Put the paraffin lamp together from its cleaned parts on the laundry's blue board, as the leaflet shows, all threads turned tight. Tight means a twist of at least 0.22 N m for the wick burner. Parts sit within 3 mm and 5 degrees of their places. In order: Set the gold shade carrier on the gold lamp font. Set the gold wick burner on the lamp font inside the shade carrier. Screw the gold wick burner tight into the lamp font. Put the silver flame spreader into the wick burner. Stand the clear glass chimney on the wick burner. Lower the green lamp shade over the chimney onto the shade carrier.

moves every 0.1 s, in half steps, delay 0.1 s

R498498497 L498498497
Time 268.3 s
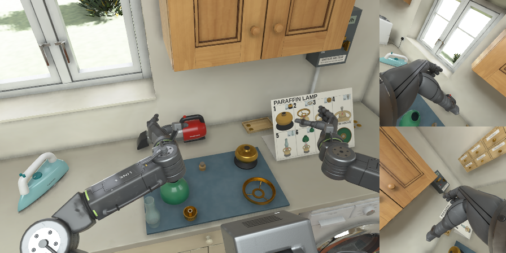C539 R585634425451511587587496550081t513490603i518589604m503590605r489590602l476588586e642635328 L478628416542524587590500456081t513510603i518411604m503411605r489410602l476412586e421633325

R498492497 L498492497
R498478497e498480501 L498478497e501482502
R500460496e498464501 L500462496e501464502
R500446496e501448502 L500448496e501450502
R500444496e502444503 L500446496e499444503
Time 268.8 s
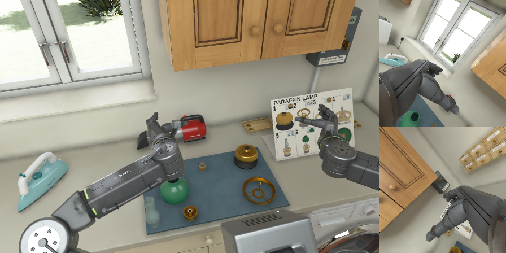C539 R585632425451511587587496550081t513490603i518589604m503590605r489590602l476588586e642633328 L478626416542524587590500456081t513510603i518411604m503411605r489410602l476412586e421631325

R500456496e500454504 L500456496e499454503
hold
R499488498
hold
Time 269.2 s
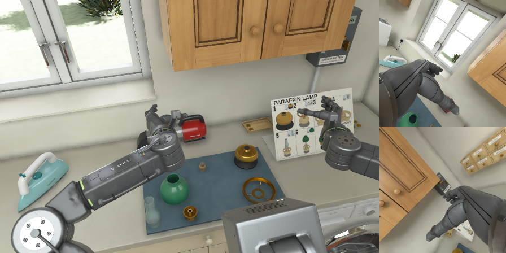C539 R585625425451511587587496550081t513490603i518589604m503590605r489590602l476588586e643625328 L478619416542524587590500456081t513510603i518411604m503411605r489410602l476412586e421624325

hold
L498496497
hold
hold
B501498501
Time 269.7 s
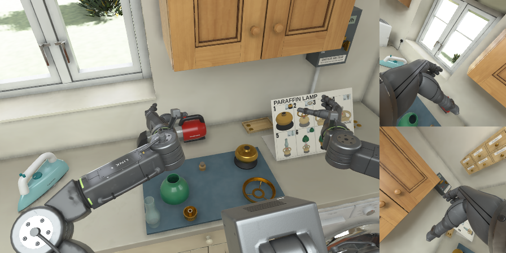C539 R585624425451511587587496550081t513490603i518589604m503590605r489590602l476588586e642625328 L478618416542524587590500456081t513510603i518411604m503411605r489410602l476412586e421623325

B505491503
B510480507
B517468511
B523458515
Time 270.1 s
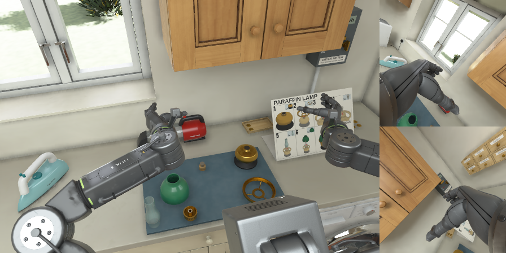C539 R585623427450510586586496550081t513490603i518589604m503590605r489590602l476588586e645625332 L478618417542524588590500457081t513510603i518411604m503411605r489410602l476412586e423623327

B527449517
B530444519
B531442520
B532442521
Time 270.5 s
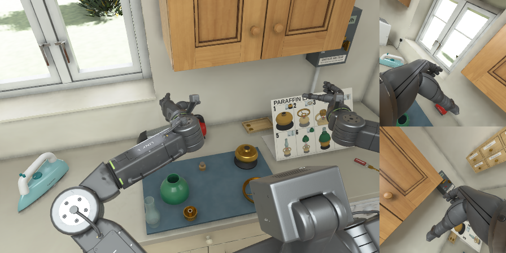C539 R595624447446511584584496554081t513490603i518589604m503590605r489590602l476588586e658625354 L489619433537524590592500462081t513510603i518411604m503411605r489410602l476412586e437623338

B530445520
B527451517
B522459514
B516468511
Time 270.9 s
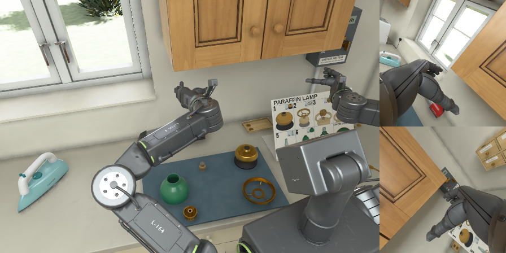C539 R604624470442511581581496559081t513490603i518589604m503590605r489590602l476588586e672625379 L498619449532524591594500467081t513510603i518411604m503411605r489410602l476412586e452623352

B510480507
hold
hold
hold
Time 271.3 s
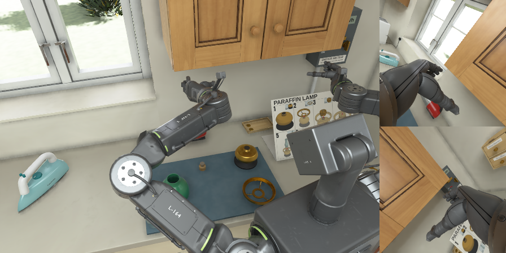C539 R608624479440511579579496561081t513490603i518589604m503590605r489590602l476588586e677624390 L503618456530524592595500469081t513510603i518411604m503411605r489410602l476412586e457623357

hold
hold
hold
hold
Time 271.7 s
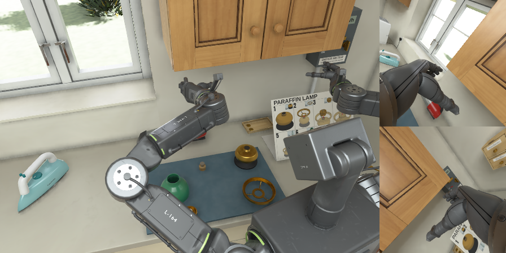C539 R606624477440511579579496561081t513490603i518589604m503590605r489590602l476588586e677625390 L501618454530524592595500469081t513510603i518411604m503411605r489410602l476412586e458623357

hold
hold
hold
hold
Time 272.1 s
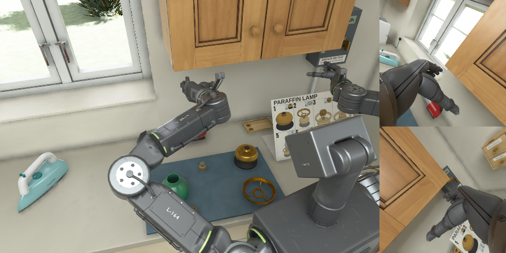C539 R607624478440511579579496561081t513490603i518589604m503590605r489590602l476588586e677625389 L502618455530524592595500469081t513510603i518411604m503411605r489410602l476412586e458623357

hold
hold
hold
hold
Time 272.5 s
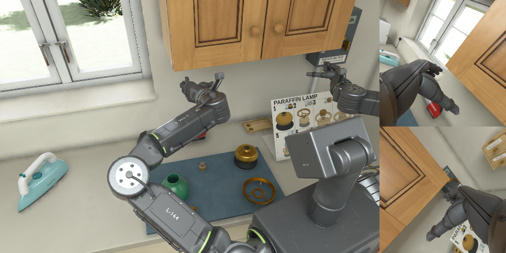C539 R607624478440511579579496561081t513490603i518589604m503590605r489590602l476588586e677625390 L502618455530524592595500469081t513510603i518411604m503411605r489410602l476412586e458623357

Li499500500m500507500r500502500
Li497500500m500525495r500521501l501508504
Li496500500m501545478r501546487l503534504
Li496500500m502544461r502551465l506553486
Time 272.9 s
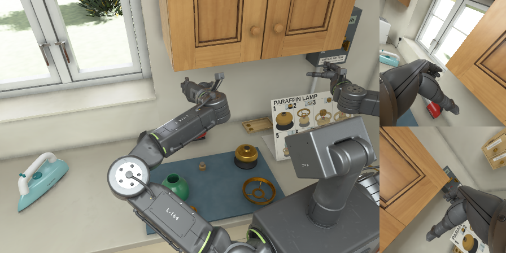C539 R607624478440511579579496561081t513490603i518589604m503590605r489590602l476588586e677625390 L502618455530524592595500469079t513510603i516411604m503427603r489422603l477417588e458623357

Lm501527463r502534454l505545465
Lm501509479r501512467l503522463
Lm501502492r501502488l500503478
Lr500500498l500499491
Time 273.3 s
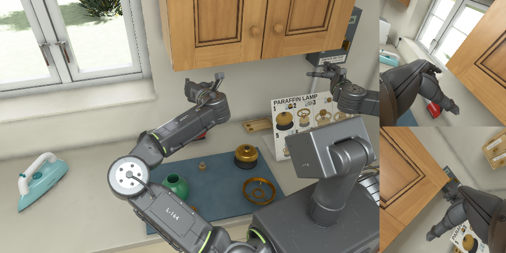C539 R607624478440511579579496561081t513490603i518589604m503590605r489590602l476588586e677625390 L502618455530524592595500469060t513511603i513412604m505463564r491466558l482468556e458623357

Lr500500498
Rr500498500 Ll500500497
Ri501500500m501500500r500479500l501492504
Ri502500500r501454487l503466504 Lr500500499
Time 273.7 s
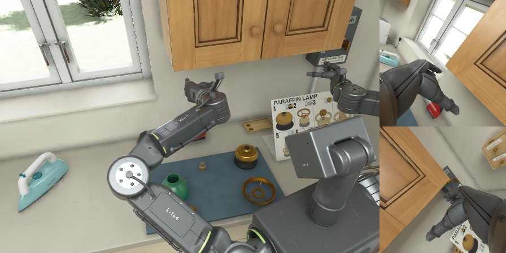C539 R607624478440511579579496561081t513490603i518589604m503590605r489588602l476588586e677625390 L502618455530524592595500469060t513511603i513412604m506464563r492467556l482467550e458623357

Rm502500500r502450465l506447486
Rr502466454l505456465
Rr501489468l503478463
Rr501498486l500497478
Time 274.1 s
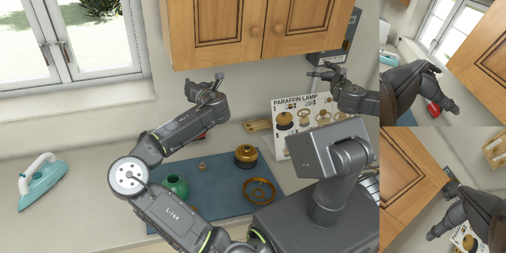C539 R607624478440511579579496561081t513490603i520589604m505590605r491534564l482533566e677625390 L502618455530524592595500469060t513511603i513412604m506464563r492467556l482467550e458623357

Rr500500496l500500491
hold
R499504498497500502500l501500497
R499518498490496508500
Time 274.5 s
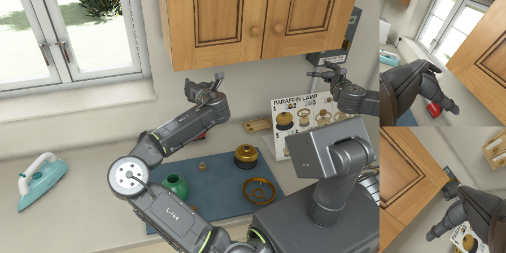C539 R607624478440511579579496561081t513489603i520589604m505590605r492534556l482532551e677625390 L502618455530524592595500469060t513511603i513412604m506464563r492467556l482467550e458623357

R498540501480494518500e506514503
R496564500468490529500e510524506
R490586499453486542500e513530507
R478606494441482555500e515538510
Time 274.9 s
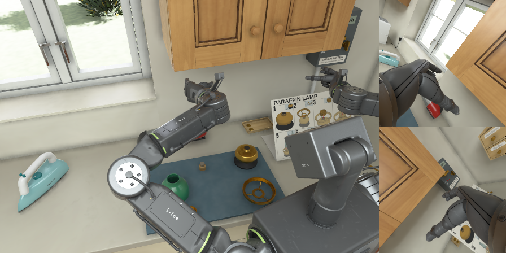C539 R606631478436513576577511563081t513489603i520589604m505590605r492534556l482533550e678627390 L502618455530524592595500469060t513511603i513412604m506464563r492467556l482467550e458623357

R463618484429478569500
R448626472419476584500
R431622458409474596500
R413608446401476610500
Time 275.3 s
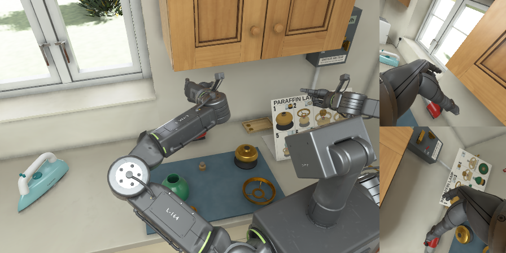C539 R600649476423512563556560557081t513489603i520589604m505590605r492534556l482533550e680634392 L502618455530524592595500469060t513511603i513412604m506464563r492467556l482467550e458623357

R398588435393478621500e510570531
R390562433386484632500e505576538
R389536436379490636500e495584549
R394516449371500638500e491584553
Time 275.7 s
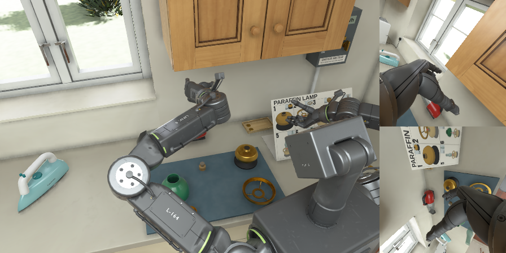C539 R585662467416490553497599513081t513489603i520589604m505590605r492534556l482533550e682644396 L502618455530524592595500469060t513511603i513412604m506464563r492467556l482467550e458623357

R402504467363508636500
R411504488353516627500
R422516509346524615500
R430540523342532599500
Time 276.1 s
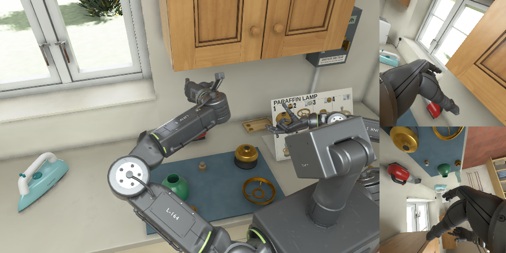C539 R571663463432478569433558453081t513489603i520589604m505590605r492534556l482533550e680656404 L502618455530524592595500469060t513511603i513412604m506464563r492467556l482467550e458623357

R435570527340538579500
R436600522340542559500
R441630510344542536500
R450654489348542515500
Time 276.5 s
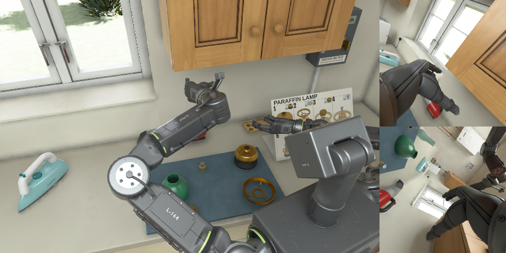C539 R561675468449519584414478454081t513489603i520589604m505590605r492534556l482533550e674665415 L502618455530524592595500469060t513511603i513412604m506464563r492467556l482467550e458623357

R461664467358542499500
R473664447368540484500e448504554
R486656430382536474500e448496550
R499642420396532466500e447492545
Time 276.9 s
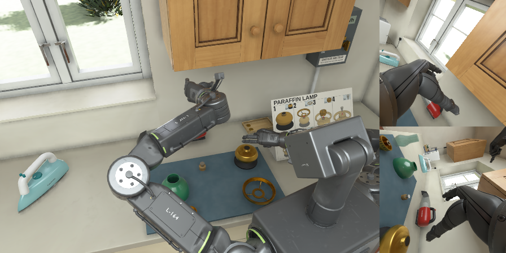C539 R555702463465574557410457501081t513489603i520589604m505590605r492534556l482533550e665668424 L502618455530524592595500469060t513511603i513412604m506464563r492467556l482467550e458623357

R511622416411528463500e455486539
R517600420424522462500e461486533
R522578428439518465500e464488527
R520556441454514471500e475490521
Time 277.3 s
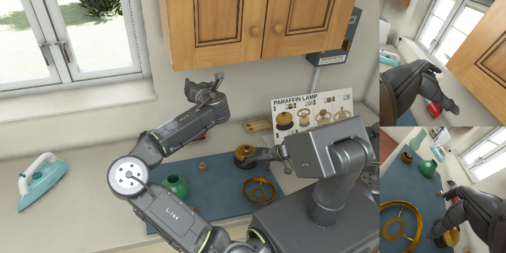C539 R557722450487597518406482529081t513489603i520589604m505590605r492534556l482533550e658666430 L502618455530524592595500469060t513511603i513412604m506464563r492467556l482467550e458623357

R517538456467510477500e479490516
R512522473
hold
hold
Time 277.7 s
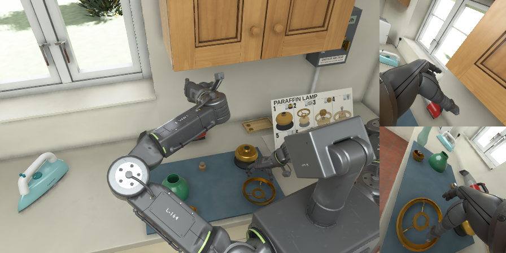C539 R560728443499600501407499536081t513489603i520589604m505590605r492534556l482533550e655665432 L502618455530524592595500469060t513511603i513412604m506464563r492467556l482467550e458623357

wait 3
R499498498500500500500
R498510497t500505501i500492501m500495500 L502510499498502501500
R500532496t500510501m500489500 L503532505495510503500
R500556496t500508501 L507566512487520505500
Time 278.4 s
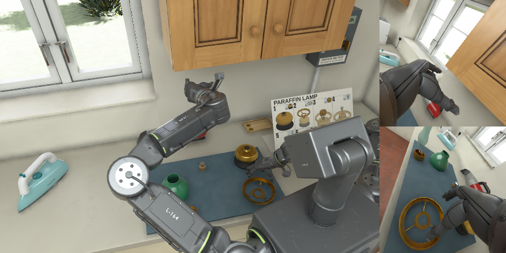C539 R560729443500600500407500536081t513492604i520584605m505587605r492534556l482533550e655665433 L502619455531525592595500468060t513511603i513412604m506464563r492467556l482467550e458623357

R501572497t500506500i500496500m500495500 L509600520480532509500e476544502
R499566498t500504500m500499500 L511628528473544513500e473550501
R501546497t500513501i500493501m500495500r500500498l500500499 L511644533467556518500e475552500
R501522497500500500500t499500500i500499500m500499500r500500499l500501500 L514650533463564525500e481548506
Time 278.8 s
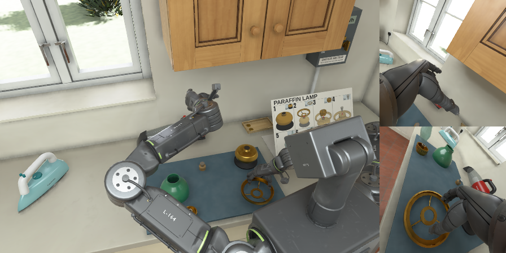C539 R560739443500600500407500536066t513501604i520579605m505579605r492534556l482533550e653669433 L504634459544536582588500453060t513511603i513412604m506464563r492467556l482467550e455629358

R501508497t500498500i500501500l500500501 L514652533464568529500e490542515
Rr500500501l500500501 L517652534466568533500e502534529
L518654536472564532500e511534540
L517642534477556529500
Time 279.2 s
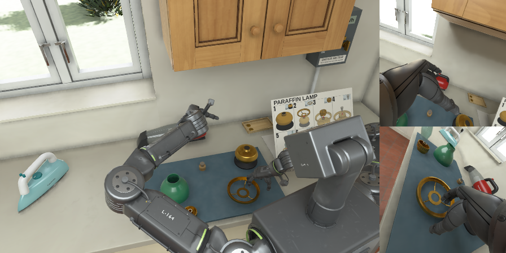C539 R560741443500600500407500536065t513501605i520578606m505578605r492534555l482533550e653670433 L507659464561558554566500425060t513511603i513412604m506464563r492467556l482467550e452636359

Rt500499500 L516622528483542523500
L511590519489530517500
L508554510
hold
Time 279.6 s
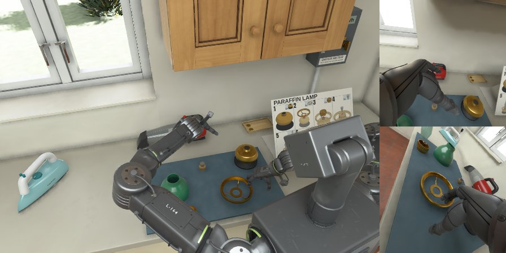C539 R560741443500600500407500536066t513500605i520579606m505578605r492534556l482533550e653670433 L509678468563570534548500412060t513511603i513412604m506464563r492467556l482467550e455640366

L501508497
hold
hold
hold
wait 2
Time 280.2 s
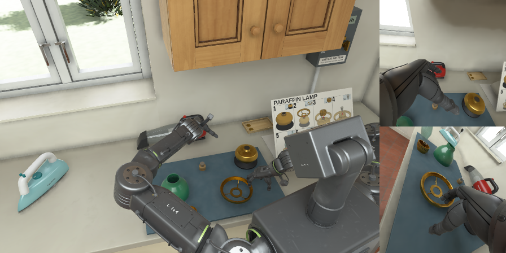C539 R560741443500600500407500536066t513500605i520579606m505578605r492534556l482533550e653670433 L509680468563571532546500411060t513511603i513412604m506464563r492467556l482467550e455642367

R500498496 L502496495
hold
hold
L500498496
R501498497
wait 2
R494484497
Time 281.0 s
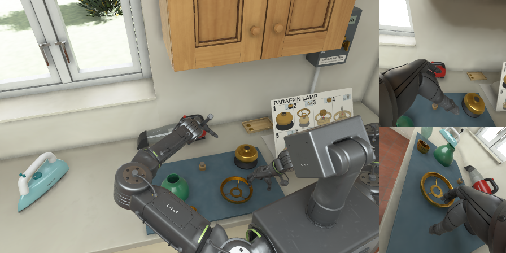C539 R560741443500600500407500536066t513500605i520579606m505578605r492534556l482533550e653670433 L509680468563571532546500411060t513511603i513412604m506464563r492467556l482467550e455641367

R481472499
R449470503500496500500
R416478505500492500500
R388488507500490500500
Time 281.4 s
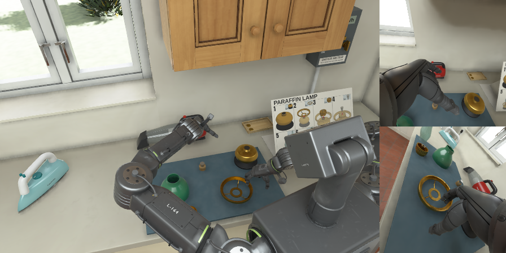C539 R557737443500600500407500536066t513500605i520579606m505578605r492534556l482533550e651670434 L509680468563571532546500411060t513511603i513412604m506464563r492467556l482467550e455641367

R380498507500490500500e382506547
R403512506500492500500e400508535
R433524503
R466524501
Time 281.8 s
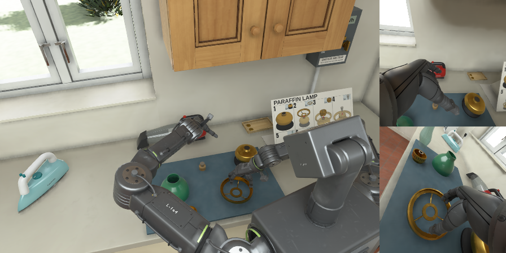C539 R540738445501600499405501531066t513500605i520579606m505578605r492534556l482533550e635670442 L509680468563571532546500411060t513511603i513412604m506464563r492467556l482467550e455641367

L504498495
hold
hold
hold
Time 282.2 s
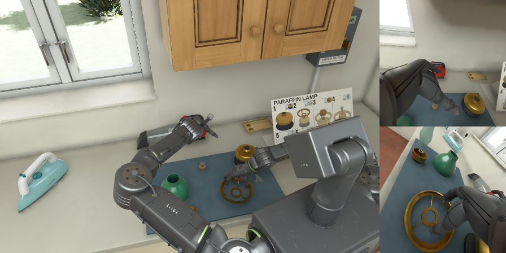C539 R537740445500600499405500530066t513500605i520579606m505578605r492534556l482533550e630672443 L509680467563571532546500411060t513511603i513412604m506464563r492467556l482467550e455641367

hold
R501518497503494501500
R501538497503488501500
R501550497
R501550497500492500500
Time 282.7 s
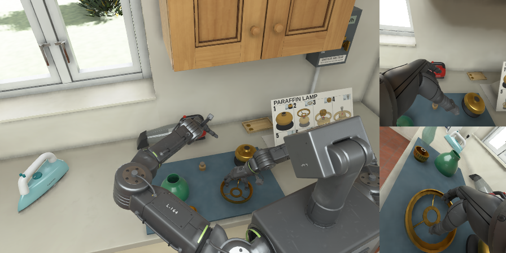C539 R537744445500600500404500527066t513500605i520579606m505578605r492534556l482533550e630673443 L509680467563571532546500411060t513511603i513412604m506464563r492467556l482467550e455641367

R501540497
R501528497
R501516497
hold
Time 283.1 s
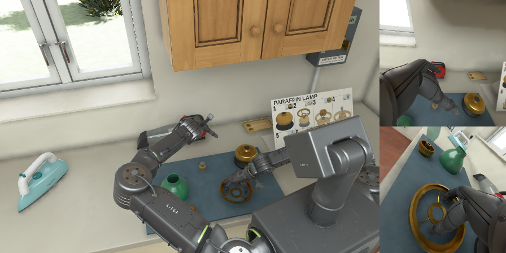C539 R537750445500600500403500525066t513500605i520579606m505578605r492534556l482533550e629677442 L509680468563571532546500411060t513511603i513412604m506464563r492467556l482467550e455641367

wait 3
Rt500504500i500496500m500495500
hold
Rt500504500i500496500
R501500497t500504500i500496500m500495500
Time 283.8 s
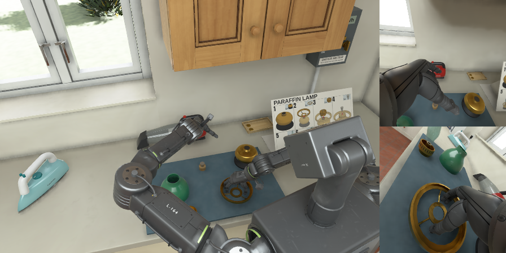C539 R537750445500600500403500525061t513502605i520576606m506576605r492534556l482533550e629677442 L509680468563571532546500411060t513511603i513412604m506464563r492467556l482467550e455642367

Rt500504500i500496500m500495500
Ri500496500m500495500
Rt500504500i500496500m500495500
R501502497t500504500i500496500m500495500
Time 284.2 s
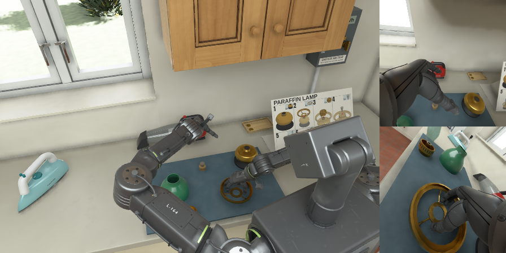C539 R537750445500600500403500525052t513506605i520571606m505571605r492534556l482533550e629677442 L509680468563571532546500411060t513511603i513412604m506464563r492467556l482467550e455641367

Rt500504500i500496500m500495500
Rt500504500i500496500m500495500
Rt500504500i500496500m500495500
Rt500504500i500495500m500501500
Rt500499500i500495500m500501500
Ri500495500
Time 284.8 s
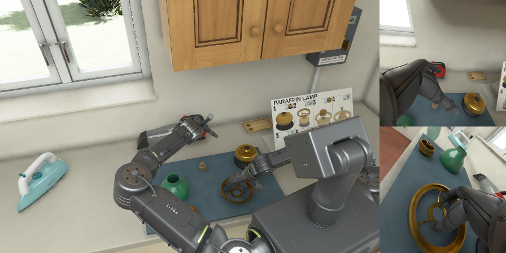C539 R537750445500600500403500525045t512509605i520567606m506565605r492534556l482533550e629677442 L509680467563571532546500411060t513511603i513412604m506464563r492467556l482467550e455641367

Rt500499500i500495500
Ri500495500
Ri500494500
hold
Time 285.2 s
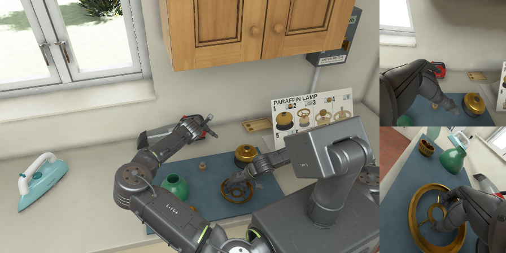C539 R537750445500600500403500525045t512508605i520565606m506566605r492534556l482533550e629677442 L509680468563571532546500411060t513511603i513412604m506464563r492467556l482467550e455642367

Ri500493499
Rt500503500i500497499m500499500
Rt501509499i500495499m500496499r500500499l500500499
Rr500500498l500500498
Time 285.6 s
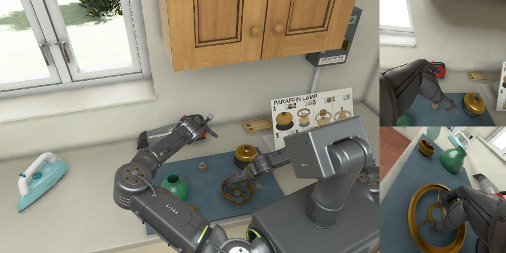C539 R537750445500600500403500525044t512508605i520562605m506566605r492534556l482533550e629677442 L509680467563571532546500411060t513511603i513412604m506464563r492467556l482467550e455642367

Ri499495499
Rt500508500i499494500m500496500r500500498l501500498
Rt500508500i499494500m500495500r500500498l501500498
R502502499t501509499i500494499r500500498
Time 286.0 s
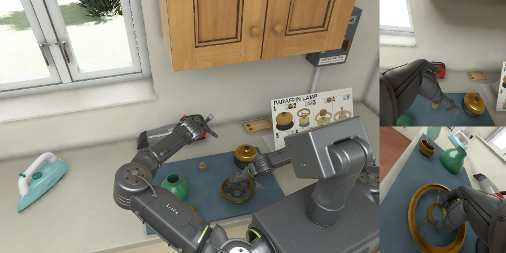C539 R537750445500600500403500525036t513513604i520560605m506563604r492534554l482533548e629677442 L509680467563571532546500411060t513511603i513412604m506464563r492467556l482467550e455641367

Rt501511499m500495499r500500498l500500498
Rt501513498i500494499r500500498
Rt501514498i499494499m499494499l500501498
Rt501515497i499493498m499494498r500501498
Rt502517497m499493498
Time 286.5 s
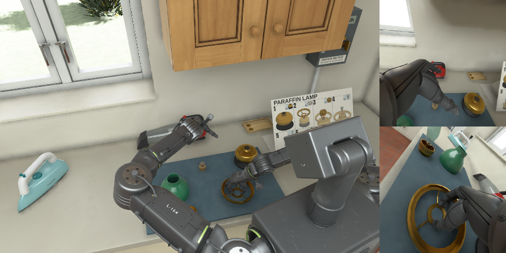C539 R537750445500600500403500525035t512512605i520558605m506562605r492534550l482533545e629677442 L509680467563571532546500411060t513511603i513412604m506464563r492467556l482467550e455642367

R501486502
R503464505500504500500t502518497i499492498r500501498l500501498
R508430518500508500500
R516396537500516500500
R523376558500526500500
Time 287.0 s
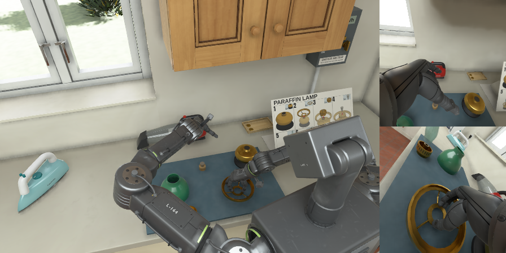C539 R537746446500600500404500526035t512513605i520558605m505562605r492535548l482535543e630675442 L509680468563571532546500411060t513511603i513412604m506464563r492467556l482467550e455642367

R530370579500538500500e533430498
R536386594500550500500r499501499
R539414604500558500500
R541448607500566500500
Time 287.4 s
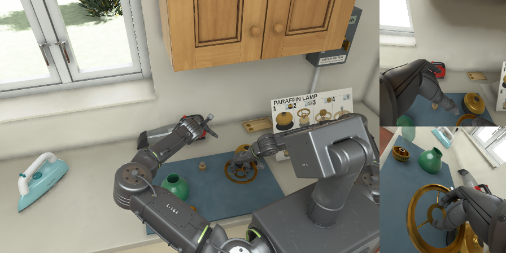C539 R542728457500600500409500542035t512513605i520559605m505562605r492535547l482535543e635665442 L509680467563571532546500411060t513511603i513412604m506464563r492467556l482467550e455641367

R542472609502568499500
R543488615502570499500
R547496625502570499500
R543508615502560499500e481504506
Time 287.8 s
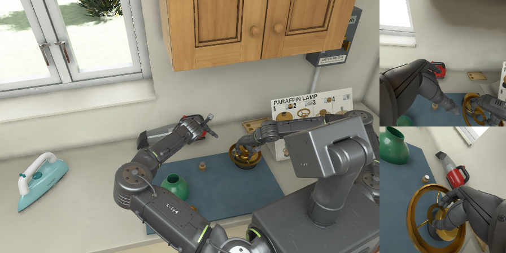C539 R548721474500600500430500571035t512513605i520559605m505562605r491536547l482535543e637663442 L509680468563571532546500411060t513511603i513412604m506464563r492467556l482467550e455641367

R534526591502544499500e474512507
R523532558502528499500e482510505
R512526530
R506514510
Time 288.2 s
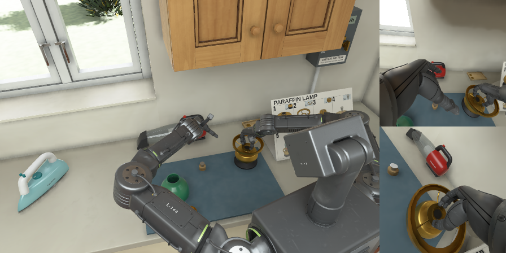C539 R554724490500600499452501587035t512513605i520559605m505562605r491536547l482535543e635664442 L509680468563571532546500411060t513511603i513412604m506464563r492467556l482467550e455641367

hold
hold
hold
R499500498
R498502501
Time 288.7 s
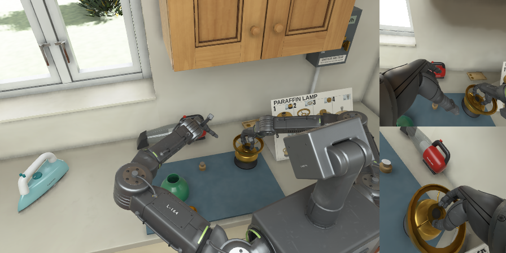C539 R555726491500600500454500589035t512513605i520559605m505562605r491536547l482535543e634664443 L509680468563571532546500411060t513511603i513412604m506464563r492467556l482467550e455642367

R497504502501500502500
R495506503
R497508502
R498510501
